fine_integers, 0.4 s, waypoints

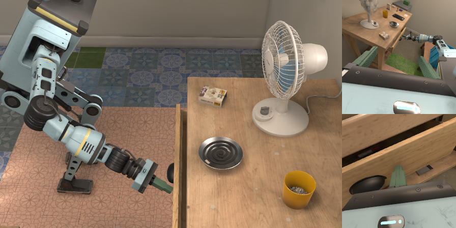R 566 -718 777, 88 -30 -37, -33 -95 0, 0. L 477 85 1204, 21 -90 -37, -97 -25 6, 110. Camera 611 -1694 2017, -3 74 -67, 100 3 -1
56616,-71823,77667,24225,-4034,16428,0,47712,8457,120428,17122,-12650,11045,11000

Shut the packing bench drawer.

65132,-72577,77667,22164,-5078,17616,6,48008,8384,120299,17141,-12630,11023,11000
